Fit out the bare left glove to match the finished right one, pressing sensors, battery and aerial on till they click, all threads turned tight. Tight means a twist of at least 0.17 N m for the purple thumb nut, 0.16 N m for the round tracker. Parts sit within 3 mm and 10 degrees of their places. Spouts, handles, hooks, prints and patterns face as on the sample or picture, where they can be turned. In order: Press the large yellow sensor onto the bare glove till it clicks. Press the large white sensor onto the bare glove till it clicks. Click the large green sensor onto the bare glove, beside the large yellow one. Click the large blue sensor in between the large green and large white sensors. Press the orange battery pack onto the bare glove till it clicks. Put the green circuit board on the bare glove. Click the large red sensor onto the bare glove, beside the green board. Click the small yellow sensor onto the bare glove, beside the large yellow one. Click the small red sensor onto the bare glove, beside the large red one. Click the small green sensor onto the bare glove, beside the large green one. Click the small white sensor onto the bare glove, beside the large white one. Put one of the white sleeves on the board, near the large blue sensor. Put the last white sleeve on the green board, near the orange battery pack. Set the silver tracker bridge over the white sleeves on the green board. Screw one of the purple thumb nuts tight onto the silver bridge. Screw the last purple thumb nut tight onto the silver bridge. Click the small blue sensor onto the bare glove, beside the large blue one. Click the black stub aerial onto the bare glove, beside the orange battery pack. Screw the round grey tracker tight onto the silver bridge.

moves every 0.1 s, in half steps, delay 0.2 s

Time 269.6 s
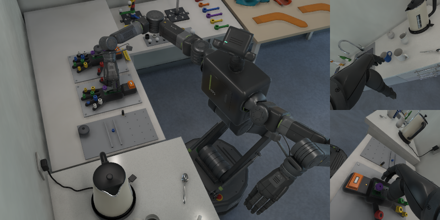C552 R450828550500600500518500402029t510525624i524568625m506568625r490540566l478539560e499784625 L590763370500600500583500556096t515512623i521394624m504394625r487393622l472396602e666761410

R498500499t503503500
hold
hold
hold
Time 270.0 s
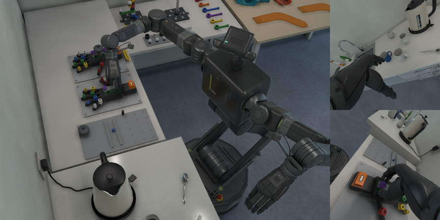C552 R451828550500600500518500402029t514524624i524568625m506568625r490540566l478539560e499784625 L590763370500600500583500556096t515512623i521394624m504394625r487393622l472396602e666761410

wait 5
R507500492
R515500484
R520500480
R520498480
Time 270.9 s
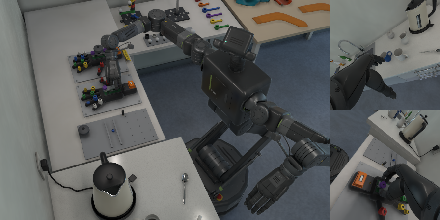C552 R452828550500600500518500402029t515525624i524568625m506568625r490540566l478539560e499784625 L590763370500600500583500556096t515512623i521394624m504394625r487393622l472396602e666761410

R516498476t501504500
R506498472t501507499
R492498469t500509499
R483500472t498510499
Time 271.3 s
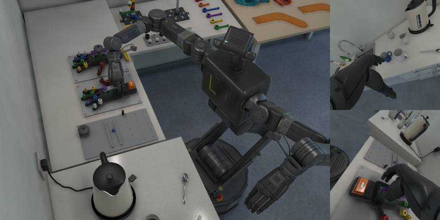C552 R455828546500600500518500402034t516519625i524568625m506568625r490540566l478539560e499784625 L590763370500600500583500556096t515512623i521394624m504394625r487393622l472396602e666761410

R472500483
R465500495t493504499
R467500509t493500499
R476500519t494497500
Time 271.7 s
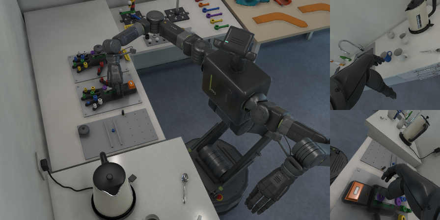C552 R453828542500600500518500402022t519531624i524568625m506568625r490540566l478539560e495784621 L590763370500600500583500556096t515512623i521394624m504394625r487393622l472396602e666761410

R488500525t497495501
R499500525t499494501
R511500521t501494501
R521500517t503494501
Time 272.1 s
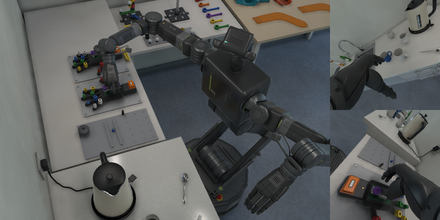C552 R448828545500600500518500402024t511530623i524568625m506568625r490540566l478539560e496784622 L590763370500600500583500556096t515512623i521394624m504394625r487393622l472396602e666761410

R527498508t505495501
R530498499t507498501
R526498488t509502501
R520500480t508506500
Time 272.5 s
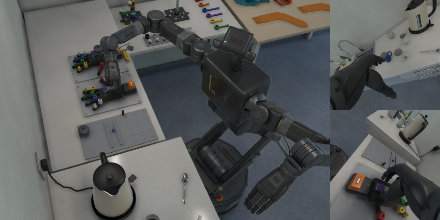C552 R452828548500600500518500402033t509520624i524568625m506568625r490540566l478539560e499784625 L590763370500600500583500556096t515512623i521394624m504394625r487393622l472396602e666761410

R508500473t506508499
R496500471t503509499
R482498474t500509499e479496481
R475498482t497509499e483496483
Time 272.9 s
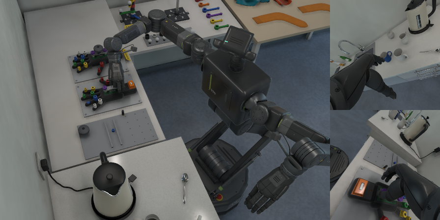C552 R455828545500600500518501402034t520520625i524568625m506568625r490540566l478539560e498784624 L590763370500600500583500556096t515512623i521394624m504394625r487393622l472396602e666761410

R469498491t493509498e483496483
R467500502
R469500514t486503499
R480504525t488497501
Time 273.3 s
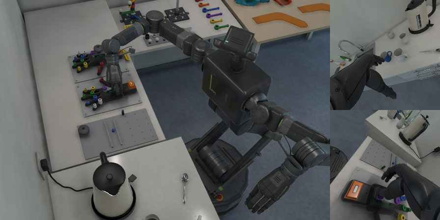C552 R452828542500600500518500402022t526531623i524568625m506568625r490540566l478539560e495784621 L591763370500600500583500556096t515512623i521394624m504394625r487393622l472396602e666761410

R500502539t492493501
R515500546t496491502
R517498534t500491502
Rt504493502
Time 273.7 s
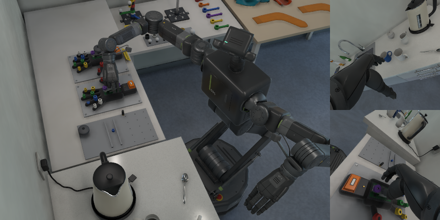C552 R449828547500600500518500402020t508533622i524568625m506568625r490540566l478539560e498784624 L590763369500600500583500556096t515512623i521394624m504394625r487393622l472396602e666761410

Rt504497501
R499500497t504500500
Rt503501500
R498500499500502500500t502506500i499495500m500495500
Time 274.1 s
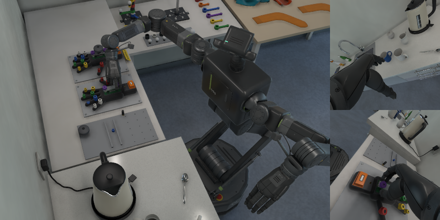C552 R451828551500600500518500402029t512524625i524568625m506568625r490540566l478539560e499783625 L590763370500600500583500556096t515512623i521394624m504394625r487393622l472396602e666761410

R499500502500504500500
R499500502500506500500t501505500i500495500m500495500
R500498500500506500500t500505500i500495500m500495500
R498498499500506500500t500499500i500495500m500495500
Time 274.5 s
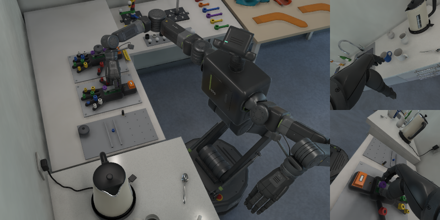C552 R451829551500600500516500401020t515529625i523564625m506564625r490540566l478539560e500783625 L590763370500600500583500556096t515512623i521394624m504394625r487393622l472396602e666761410

R500498500500506500500t500501500i500499500m500499500
R500500500500526500500t502515496i499494498m500495498r500501499l501500499
R499500502500564500500t503528490i498489496m499490495r500500497l501500497
R500500500500592500500t505535484i497484493m499485492
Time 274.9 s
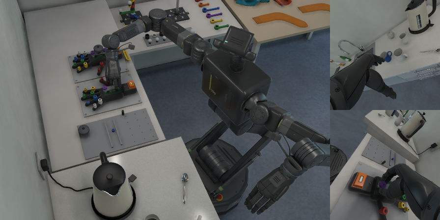C552 R451828550500600500512500401017t514529625i524562626m506561626r490540566l478539560e501783627 L590763370500600500583500556096t515512623i521394624m504394625r487393622l472396602e666761410

R500498500500600500500r500500497l501500497
R499498497498596499500t508533486i497483494m499483492r500500497
R499498497498596499500t511532486r500500497l501501498
R497498497500594500500t513532486i497484494r500500497l500500498
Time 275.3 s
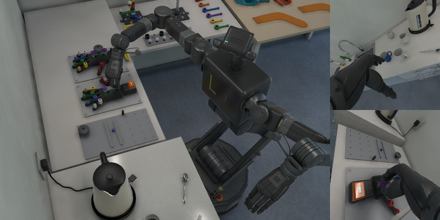C552 R451829551500600501455501411012t509534623i524560625m506561625r490540562l479539556e509782633 L590763370500600500583500556096t515512623i521394624m504394625r487393622l472396602e666761410

R496498499500596500500
R496498500500602500500t514532486r500501497l500500498
R496498500500602500500
R496498500502574501500t515532485i495486494m501483491l500501498
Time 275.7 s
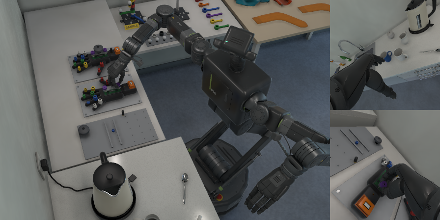C552 R451829551500600500411500455010t509534623i525558625m504560625r491540559l479539554e507783631 L590763370500600500583500556096t515512623i521394624m504394625r487393622l472396602e666761410

R496498500502536501500r499501499
hold
R497498503500502500500t517533485r499501499l500501499
hold
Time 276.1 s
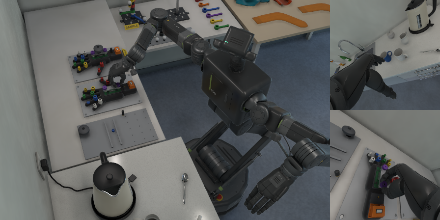C552 R451829550500600500400500494010t508534623i525557625m507561625r490541557l479540552e502784627 L590763369500600500583500556096t515512623i521394624m504394625r487393622l472396602e666761410

Rt518533484m498481490r500502499l500501500
Rt511519494i497492497m499489495r500501500
R495498502501498498500t501502500i500499500m501499500r500499500l500499500
R495498502501480498500t500499500i500501500m501501500l500499500
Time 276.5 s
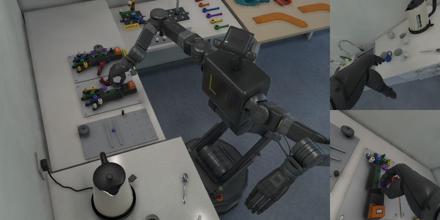C552 R451829550499600500400499494010t508534623i525558625m505561625r490542556l478541551e502784627 L590763370500600500583500556096t515512623i521394624m504394625r487393622l472396602e666761410

R497500503501442498500t500499500i500502500m501501500
R499500504501410498500t501499500i500502500m501502500
R499500504498400499500t500499500i500502500m501503500
R497500501498404499500t503494500i499507500m500507500r500499502l501499502
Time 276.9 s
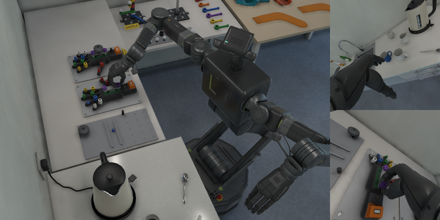C552 R451828550500600501405500470016t508530624i525560625m507563626r490541556l478540551e507783631 L590763370500600500583500556096t515512623i521394624m504394625r487393622l472396602e666761410

R498500499498406499500t505495500i499507499m499507499r500499505l501499505
R498498499498406499500t505497500m499506499l501499504
R496498499497412501500t503500500i499501500m499500500r500500503
R496498499497440501500t502501500m500497500r500501504l500500502
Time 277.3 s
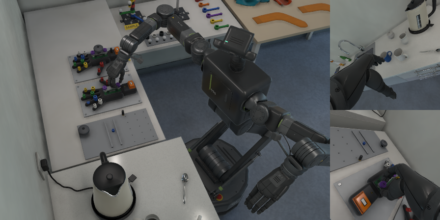C552 R451828551500600501442501419028t512526624i524567625m506570625r490540560l478539554e509782633 L590763370500600500583500556096t515512623i521394624m504394625r487393622l472396602e666761410

hold
Rt501500500r500501503l500500502
Rr500500502l501500502
R500500500
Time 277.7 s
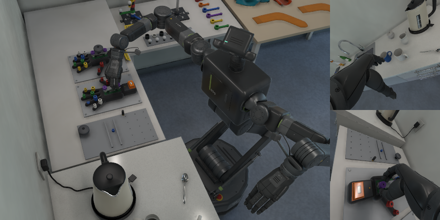C552 R450828551500600500473500404026t514526624i523567625m506568625r490541564l478539557e507783631 L590763370500600500583500556096t515512623i521394624m504394625r487393622l472396602e666761410

Rl501500502
Rl500500501
R499502502
hold
hold
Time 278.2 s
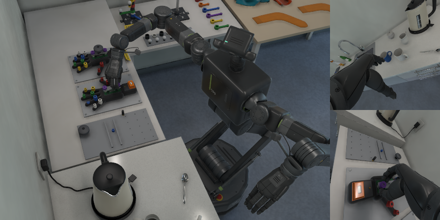C552 R451828551500600500472500404026t515526624i523567625m506568625r490541566l479539560e507783631 L590763370500600500583500556096t515512623i521394624m504394625r487393622l472396602e666761410

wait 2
R500498500500502500500t500504500i500496500m500496500
R500498500500504500500
R498498499500506500500t500504500i500496500m500496500
R498500499500506500500t500504500i500496500m500496500
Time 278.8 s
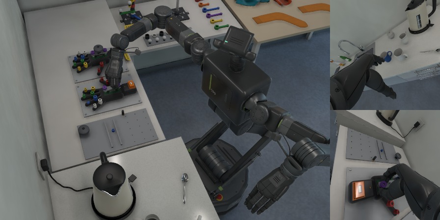C552 R451829551500600500471500404021t515529624i523564625m506565625r490541566l479539560e507782631 L590763370500600500583500556096t515512623i521394624m504394625r487393622l472396602e666761410

R498500499500506500500i500496500m500495500
R500500500500510500500t501500500i501500500m501500500
R500500500500538500500t501512496i499495498m500495497r500500499l500500499
R500500500501570498500t503525491i498489496m499489495r500500497l501500497
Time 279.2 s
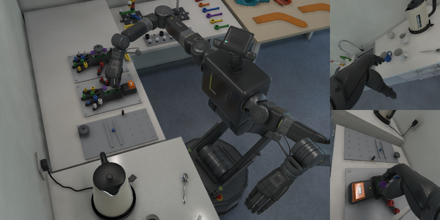C552 R451828551500600500467500406017t515530625i524562626m507562626r490541566l479539560e508782632 L590763370500600500583500556096t515512623i521394624m504394625r487393622l472396602e666761410

R500500500500588500500t503523491
R498498499500594500500t505522492i498488496r500500497l501501497
R496498499500594500500i498489496r500500497
R496500500500602500500t510524491i497487496m499487494l500500498
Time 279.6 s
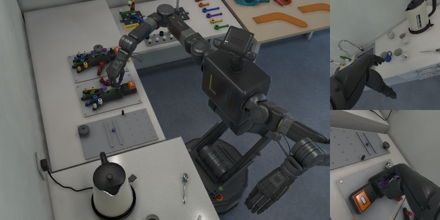C552 R451829551500600500424500435013t510534623i524561625m506562625r490541563l479539556e510781633 L590763370500600500583500556096t515512623i521394624m504394625r487393622l472396602e666761410

R497500501500610500500t513528489i497487495m499485493r500500497l500500498
R498498499500616500500t514530487i497485494m500486493l500500498
R496498499502620501500t516528487r500501497l500501498e412526417
R496498499502590501500t518528487i495484493l500501498
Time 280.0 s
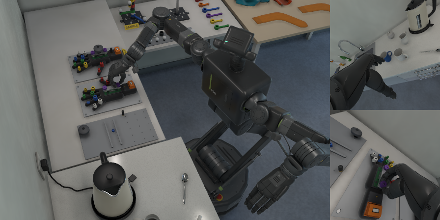C552 R451829551500600499400500500008t506536622i525560625m506559624r490540559l479540554e501785626 L590763370500600500583500556096t515512623i521394624m504394625r487393622l472396602e666761410

R498498499502548501500t520527487r500501498
Rt514526488i496487495m499488494l500501499
Rt513527488i498484494m499489495r499501499
hold
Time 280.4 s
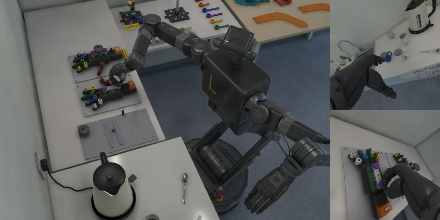C552 R451829552499600500408499540001t506540621i523560625m506553621r490542557l478541552e493787618 L590763370500600500583500555096t515512623i521394624m504394625r487393622l472396602e666761409

Rt512523490i497484494m499493497
R497498490499496497500t511512496i497491497m499500500r500500502l500500501
R497498490499480497500t510495502i499501500m500509503r500499506l501498505
R497498490499440497500t510486504i500507501m501514504r500499505l501498507
R499500491501404498500t511485503i500507500m501514503r501497504
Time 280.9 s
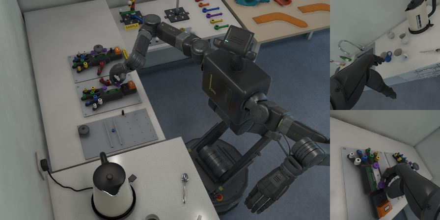C552 R451829552499600500408499539001t505541621i524560625m505554622r490542558l478541552e494787619 L590763370500600500583500556096t515512623i521394624m504394625r487393622l472396602e666761409

R500500494501384498500t512487503i499507500m501507501r500498503l500499504
R501500498501384498500t506495501i499503500m500502500r500499503l500500502
R497500501498394499500t501500500r500501503
R497500501498402499500t498503499r500501501
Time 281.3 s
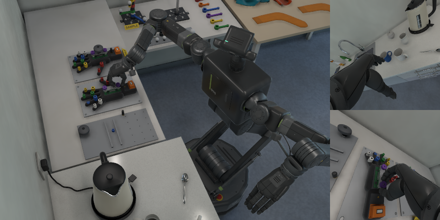C552 R451829551500600501402501478029t517524625i524568625m507568625r490539564l479539559e506782630 L590763370500600500583500556096t515512623i521394624m504394625r487393622l472396602e666761409

R497500501497426501500i500499500r500501501
R496500499497458501500t498501500
hold
hold
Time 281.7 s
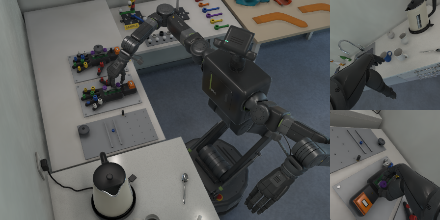C552 R451829551500600500431500428027t516526624i523568625m506567625r490540566l479539560e510781633 L590763370500600500583500556096t515512623i521394624m504394625r487393622l472396602e666761409

hold
R500500500498504499500t500503500i500497500m500497500
R500500500501506498500t500505500i500495500m500495500
R500500500501506498500t500505500i500495500m500495500
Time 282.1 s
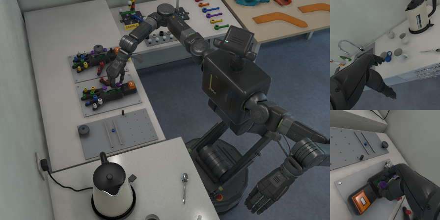C552 R451829551499600500433499426025t515527624i523567625m506567625r490540566l479539560e511781634 L590763370500600500583500556096t515512623i521394624m504394625r487393622l472396602e666761409

R499498497500504500500t500505500i500495500m500495500
R498500499500506500500t500504500i500494500m500501500
R500500500500512500500t501506498i500497499m500497499
R500500500500538500500t502519494i499492497m500491496r500500497l500500498
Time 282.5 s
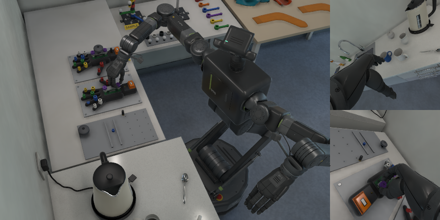C552 R451828551500600500430500429017t515530625i524562626m506563626r490540566l479539560e510781633 L590763370500600500583500556096t515512623i521394624m504394625r487393622l472396602e666761409

R500502500500568500500t503524491i498489496m499488495l501500497
R498500499500592500500r500500497
R498500499501608498500t506524491i497487496m499487495r500500497l501501497
R496500500501618498500t509526490i497486495m500485494r500500497
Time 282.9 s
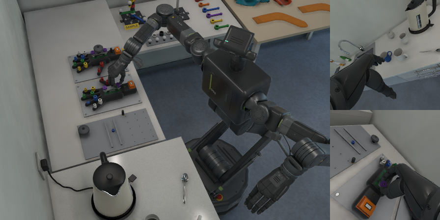C552 R451829551500600500408500461013t511534624i524561625m506562625r490540563l479539557e508782632 L590763370500600500583500556096t515512623i521394624m504394625r487393622l472396602e666761410

R496500500500622500500t512529487i497485494m500483492r500500497l500500498e414526422
R498500499502610501500t515531486i496485493m499484492r500500497l500500498
R500498500502584501500t519530486l500500498
R499498502503562499500t515530487i496485494m498484492r500501497l500501498
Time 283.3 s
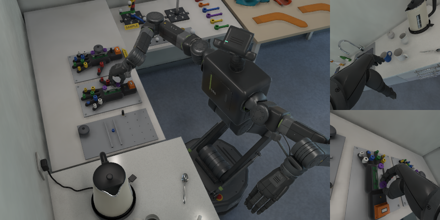C552 R451829551500600499407500537008t503536622i525558625m507560625r490540560l479540554e493787618 L590763370500600500583500556096t515512623i521394624m504394625r487393622l472396602e666761410

R500498496501550498500l500501498e466498453
R499498491499548497500t514523490m500492497e469470456
R499498491499540497500i497484494r499501499l500501499e478454468
R498498493i496483493m500490495e488468481
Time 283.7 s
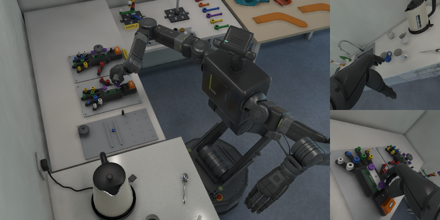C552 R451829552499600500428499569000t503548618i524559625m505553622r490541557l478541552e487786610 L590763370500600500583500556096t515512623i521394624m504394625r487393622l472396602e666761410

R502502494501506498500i496484494m500486493r500502499e496488494
Rt514515494i497484494
hold
R501502492i497483493m497485492
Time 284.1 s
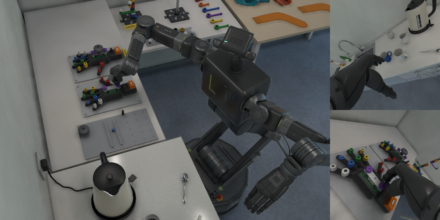C552 R451828552499600501436499577000t505552617i523557625m508556625r490543556l478542551e485782608 L590763370500600500583500556096t515512623i521394624m504394625r487393622l472396602e666761410

Rt512507498i496489495m497489494r500499502l501499501
R501502492499490497500t510490504i499500499m497501498r500499504l501498505
R501502492499454497500t508476507i500509500m499509500r500498508l500499505
R501502492497412497500t508473507i500510500m499509500r500499505l500499503
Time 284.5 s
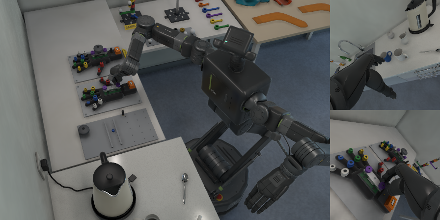C552 R451828552500600501435499576000t505552617i524558625m507558625r490542558l479541553e485782608 L590763370500600500583500556096t515512623i521394624m504394625r487393622l472396602e666761410

R501502492496384499500t510469508i499509500l500500502
R504506491498376499500t514468507i499504500r500500502l500500502
R506510489501378498500t516468506i500501500l500500502
R503510493500380500500t515478503r500500502
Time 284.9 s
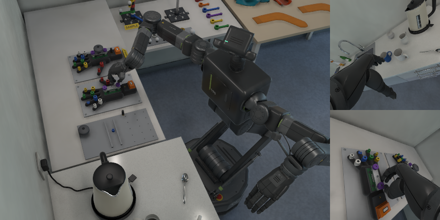C552 R451827552500600500402500520021t510531622i523568625m506567625r490541563l478540557e497782622 L590763370500600500583500556096t515512623i521394624m504394625r487393622l472396602e666761410

R498500499498388499500t500503500i500499500l500500501
R499500502496396500500t494512500r500499501
R497500501496400500500t493513499l501499501
R497500501497404501500m500501500
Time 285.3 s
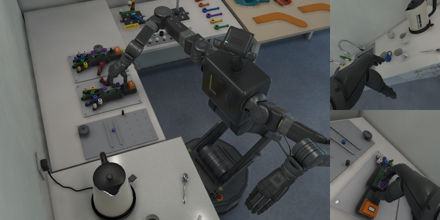C552 R451829551501600501415501447033t518519625i524567625m506567625r490541565l478540559e509783632 L590763370500600500583500556096t515512623i521394624m504394625r487393622l472396602e666761410

R496500499498408499500
R496498499497432501500
R497498497497466501500
hold
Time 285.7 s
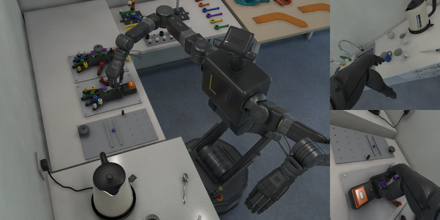C552 R451829551500600500459500409026t515526624i523567625m506567625r490540566l479539559e508783632 L590763370500600500583500556096t515512623i521394624m504394625r487393622l472396602e666761410

R502500501500498500500
hold
hold
R498500499500502500500t500503500i500497500m500496500
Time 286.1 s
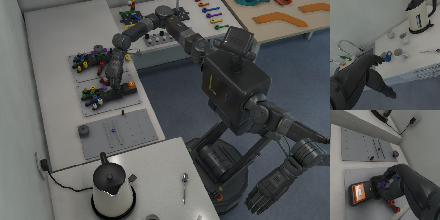C552 R451829551500600499464499407026t515526624i523567625m506567625r490540566l479539559e508783632 L590763370500600500583500556096t515512623i521394624m504394625r487393622l472396602e666761410

R498500499501506498500t500504500i500496500m500495500
Rt500504500i500496500m500495500
R498498499500506500500t500504500i500496500m500495500
R498498499500506500500t500499500i500496500m500495500
